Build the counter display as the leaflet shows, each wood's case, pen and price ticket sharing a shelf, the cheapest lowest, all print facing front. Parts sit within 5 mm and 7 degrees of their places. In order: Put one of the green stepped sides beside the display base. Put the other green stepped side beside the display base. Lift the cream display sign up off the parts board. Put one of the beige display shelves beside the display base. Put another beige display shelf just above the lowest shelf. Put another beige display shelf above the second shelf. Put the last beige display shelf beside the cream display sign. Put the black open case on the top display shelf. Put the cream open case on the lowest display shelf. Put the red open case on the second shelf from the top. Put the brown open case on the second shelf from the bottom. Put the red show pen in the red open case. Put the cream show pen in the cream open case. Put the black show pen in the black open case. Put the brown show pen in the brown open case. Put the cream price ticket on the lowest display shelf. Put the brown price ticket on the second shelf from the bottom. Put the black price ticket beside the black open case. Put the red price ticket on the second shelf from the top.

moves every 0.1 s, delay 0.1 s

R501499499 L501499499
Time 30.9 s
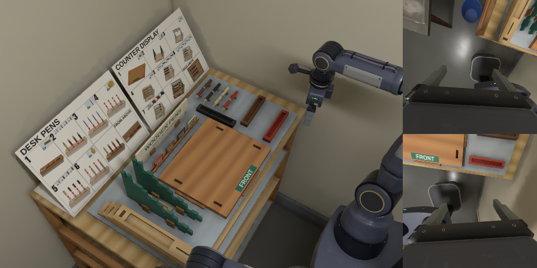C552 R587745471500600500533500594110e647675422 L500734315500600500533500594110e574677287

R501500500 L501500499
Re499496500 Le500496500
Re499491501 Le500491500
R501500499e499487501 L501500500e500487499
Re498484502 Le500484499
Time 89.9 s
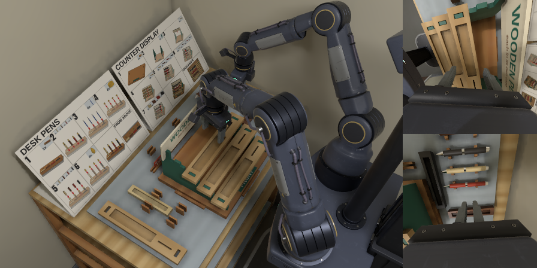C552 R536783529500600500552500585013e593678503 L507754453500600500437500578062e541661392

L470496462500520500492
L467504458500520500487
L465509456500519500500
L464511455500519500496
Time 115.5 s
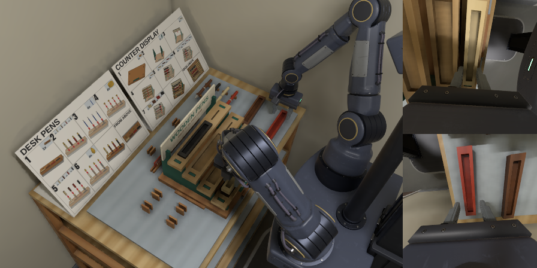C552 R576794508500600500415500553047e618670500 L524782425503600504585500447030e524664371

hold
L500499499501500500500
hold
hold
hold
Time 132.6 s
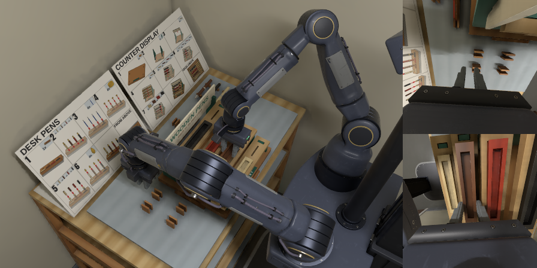C552 R522774449497600496415500553030e580673486 L453779420500600500585500447019e502683370

hold
hold
hold
R502500501
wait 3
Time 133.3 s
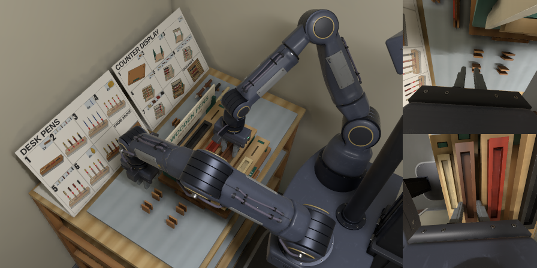C552 R522774449497600496415500553030e580673486 L453779420500600500585500447019e502683370

hold
hold
R501499500
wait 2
R500503499
R500507498e494507504
R500509499499499500500e494507505
R501508500e496505504
R502506501
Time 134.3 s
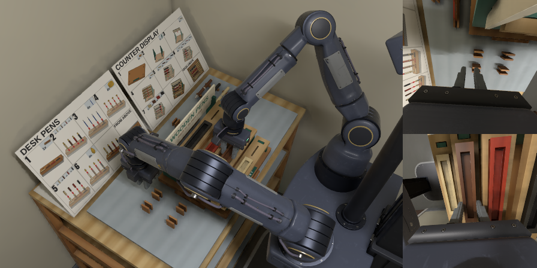C552 R522776448498600495415500553030e578675487 L453779420500600500585500447019e502683370

R503504501
R502504501503501499500
R501505500505501498500
R501504499504500498500
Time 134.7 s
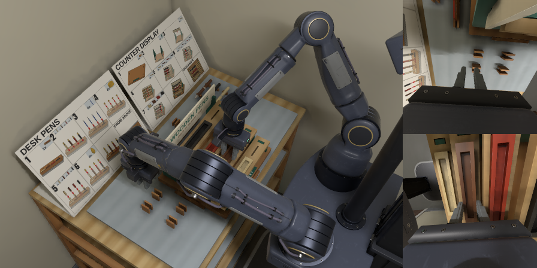C552 R522779449498600496415500553030e577675487 L453779420500600500585500447019e502683370

hold
hold
R501499499500500500510
R501499499500500500504
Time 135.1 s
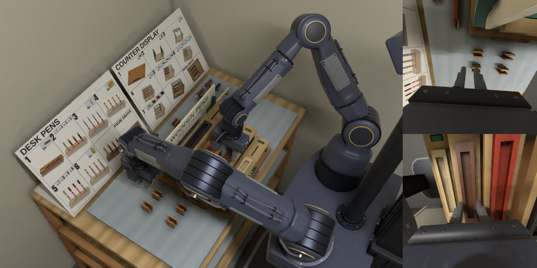C552 R522780449500600500415500553030e575676485 L453779420500600500585500447019e502683370

hold
hold
hold
hold
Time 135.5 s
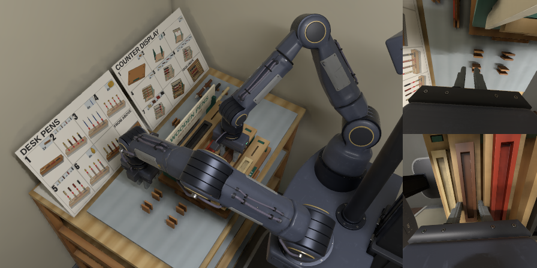C552 R522780449500600500415500553034e575676485 L453779420500600500585500447019e502683370

hold
hold
R507490504
R514480510
R525473519
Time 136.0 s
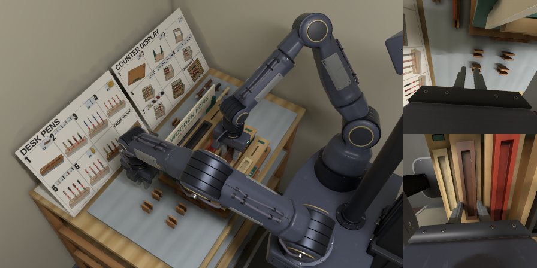C552 R523777450500600500415500553034e576675485 L452779420500600500585500447019e502683370

R532473528
R532475539
R525481547500500500497
R516490553
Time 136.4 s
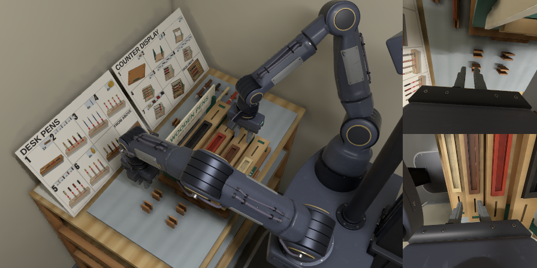C552 R535767462499600500415499553034e593667489 L453779420500600500585500447019e502683370

R509497556500500499496
R503503557
R500507557
R498511556
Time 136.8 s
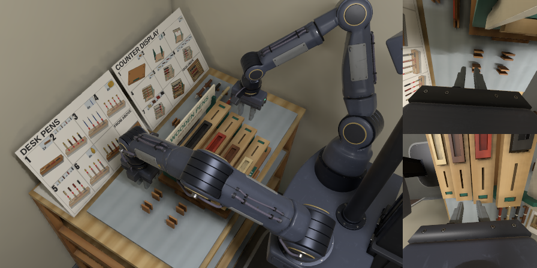C552 R537767485500600499415500553030e604667494 L453779420500600500585500447019e502683370

R496514555
R493518553
R491521551
R489525550e486528525
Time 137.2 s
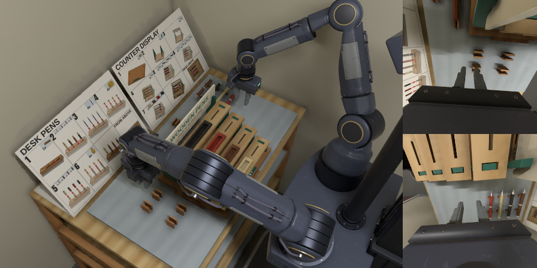C552 R535773508500600499415501553030e602673501 L453779420500600500585500447019e502683370

R487527547
R485530544
R485531539
R490529524
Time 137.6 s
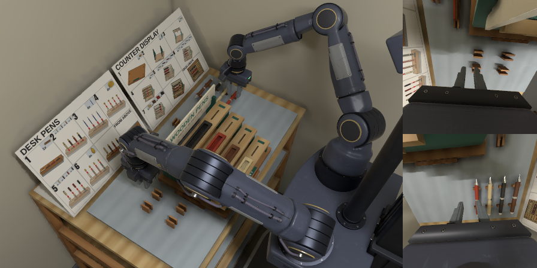C552 R529785527501600499415501553030e596685511 L453779420500600500585500447019e502683370

R495524510
R499514501
hold
hold
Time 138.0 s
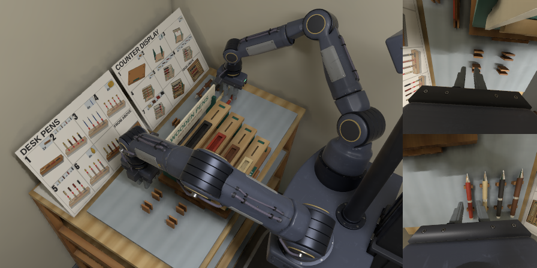C552 R527793532500600500415501553030e591693514 L453779420500600500585500447019e502683370

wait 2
R500499499
R500499498
R499499498
hold
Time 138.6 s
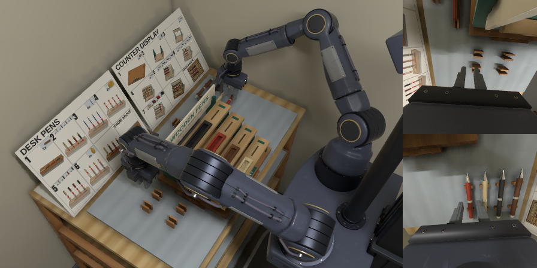C552 R527793531500600500415500553030e591693514 L453779420500600500585500447019e502683370

hold
hold
R501507499
R501515498
R501518498
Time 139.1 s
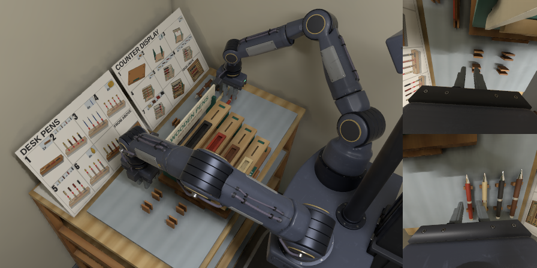C552 R526794531500600500415500553030e591694514 L453779420500600500585500447019e502683370

R500514499
R500507499
R501502499
hold
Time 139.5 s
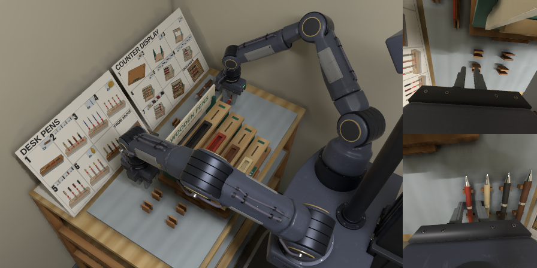C552 R526800531500600500415500553030e589697515 L453779420500600500585500447019e502683370

R501499500500500500470
hold
hold
hold
hold
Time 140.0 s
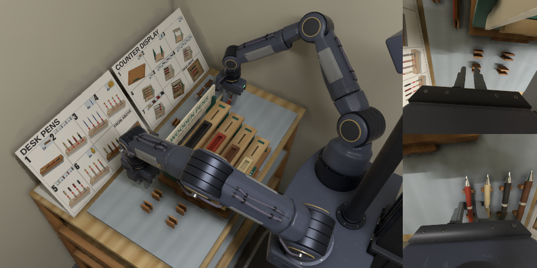C552 R526800531500600500415500553022e589697515 L453779420500600500585500447019e502683370

hold
hold
hold
R503488497
R507475494
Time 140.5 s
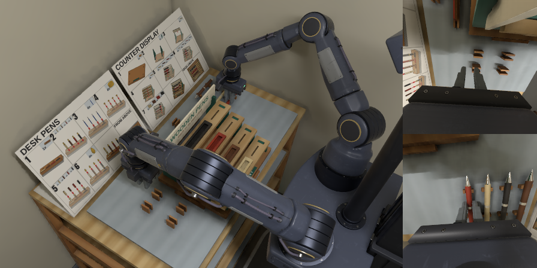C552 R527800531500600500415501553012e589697515 L453779420500600500585500447019e502683370

R514460487
R520454479
R522451472
R523453466
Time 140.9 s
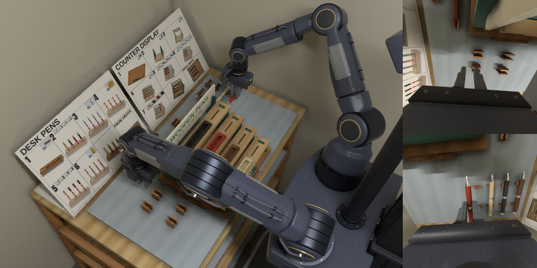C552 R532784525500600500415500553012e596686511 L453779420500600500585500447019e502683370

R520457461
R518460456
R512465452
R504469448
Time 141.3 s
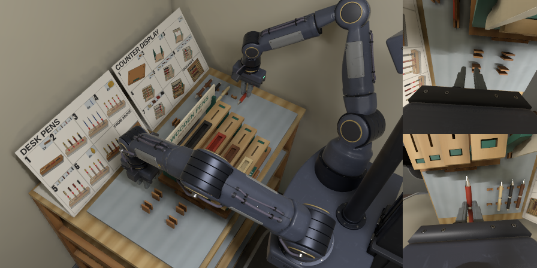C552 R540767509500600500415500553012e607672501 L453779420500600500585500447019e502683370

R494476446e500490486
R485481445e490496491
R477488447
R471494448
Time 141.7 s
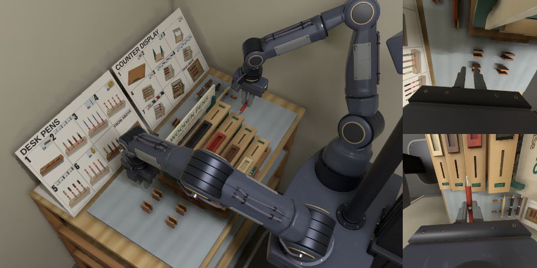C552 R537758487500600500415500553012e609666494 L453779420500600500585500447019e502683371

R466500451
R463503454
R460505454
R460506456
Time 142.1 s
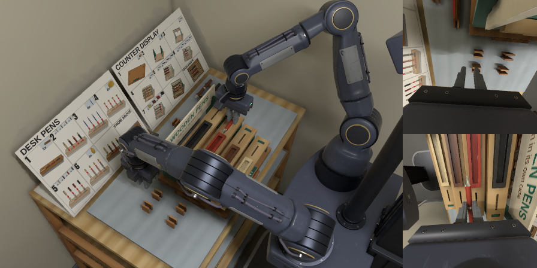C552 R522758468501600500415501553012e593669491 L453779420500600500585500447019e502683371

R461507456
R464508460
R476513473
R489518488
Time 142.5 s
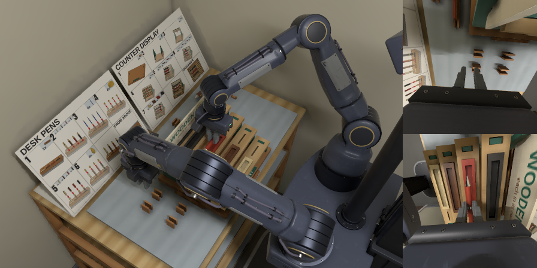C552 R507762450501600500415501553012e574675484 L453779420500600500585500447019e502683370

R498514497
hold
hold
hold
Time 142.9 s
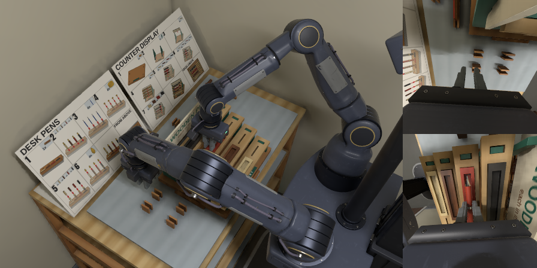C552 R505766449500600500415500553012e570678482 L453779420500600500585500447019e502683370

hold
hold
R502500501
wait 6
R502504500
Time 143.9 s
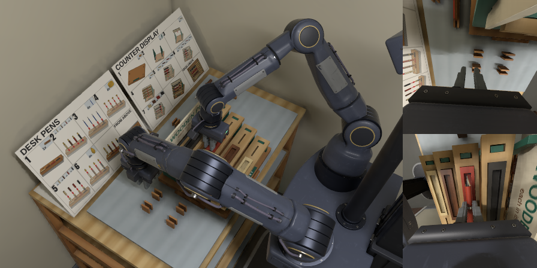C552 R505766449500600500415500553012e570678482 L453779420500600500585500447019e502683370

R502508499
R502511499
R501509500
R501506501
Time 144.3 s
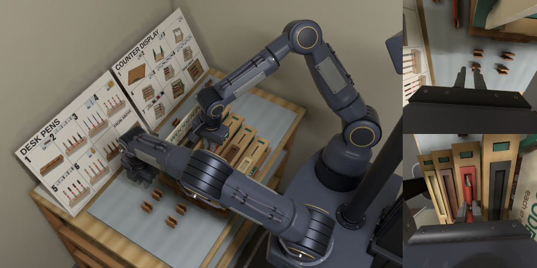C552 R506770449500600500415501553012e569679482 L453779420500600500585500447019e502683370

Re498504503
hold
hold
R501499500500500500510
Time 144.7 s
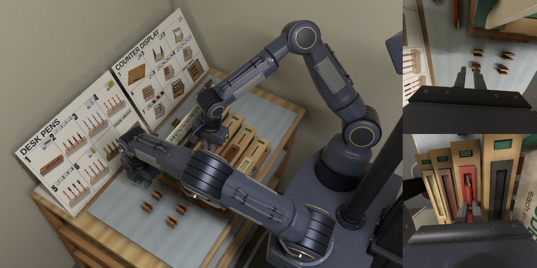C552 R506771449500600500415500553012e569680483 L453779420500600500585500447019e502683370

R501499499500500500506
hold
hold
hold
hold
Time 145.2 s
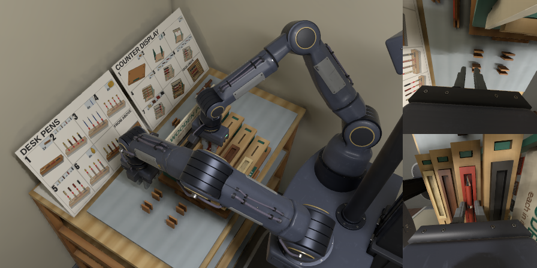C552 R506771449500600500415500553019e568680483 L453779420500600500585500447019e502683370

hold
hold
R508491505
R515483512
R522479524500501501503
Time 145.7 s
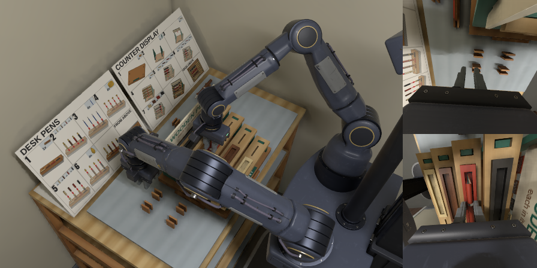C552 R507769450500600500415500553018e569679483 L452779420500600500585500447019e502683370

R527480535500500500504
R528481543500500500500
R526482546500500500507
R524486548
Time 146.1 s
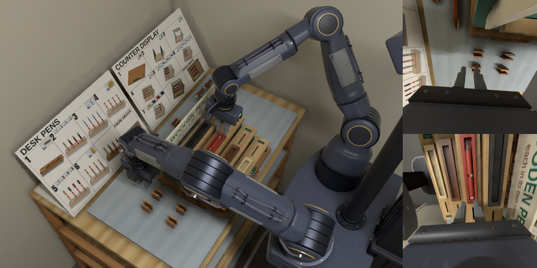C552 R517761465500600500415500553023e583672489 L453779420500600500585500447019e502683370

R522490550
R519495553
R514501553
R510507553
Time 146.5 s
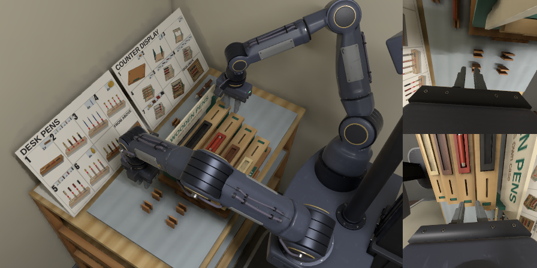C552 R525758485500600500415500553025e597670494 L453779420500600500585500447019e502683370

R507513554501500500503e504513519
R502519551
R498525549
R494530547500500500500
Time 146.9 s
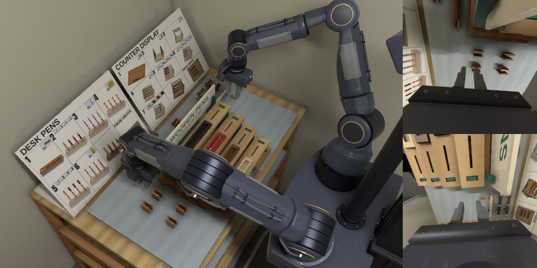C552 R526764507500600500415500553028e599674501 L453779420500600500585500447019e502683370

R490532543
R489534541
R488535540
R488535538
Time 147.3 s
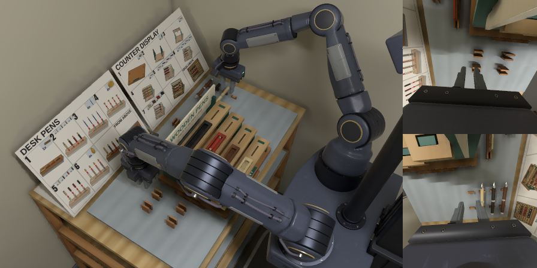C552 R522777525500600499415501553028e593685509 L453779420500600500585500447019e502683370

R489534535
R493529522
R498523509
R500513500
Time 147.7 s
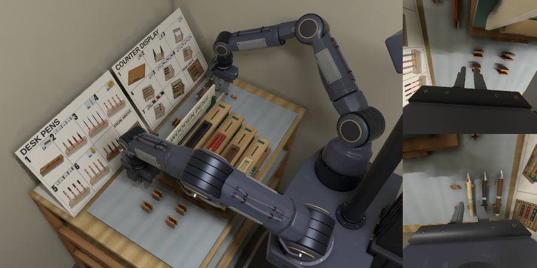C552 R518791537500600499415501553028e586698515 L453779420500600500585500447019e502683370

hold
hold
hold
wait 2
R500499499
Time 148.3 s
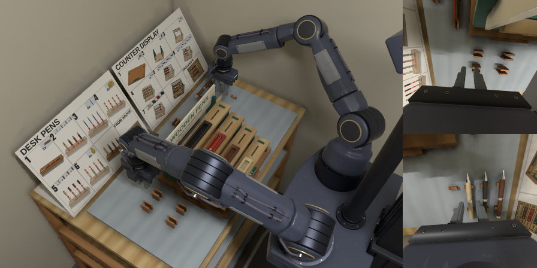C552 R518793537500600500415500553028e585700515 L453779420500600500585500447019e502683370

hold
R500499498
hold
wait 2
R500507499
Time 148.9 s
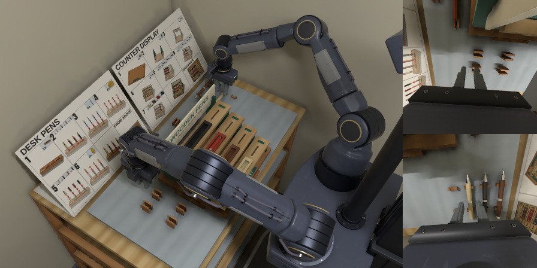C552 R518793537500600500415500553028e585700515 L453779420500600500585500447019e502683370

R500515499
R501518499
R501513499
R501507499
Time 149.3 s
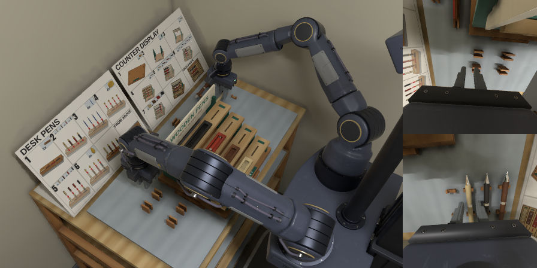C552 R518799537500600500415500553028e584702516 L453779420500600500585500447019e502683370

hold
hold
R501499499500500500472
hold
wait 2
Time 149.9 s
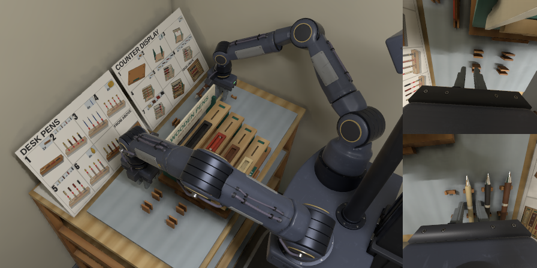C552 R518800536500600500415500553028e584703516 L453779420500600500585500447019e502683370

hold
hold
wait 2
R503488496
R506475492
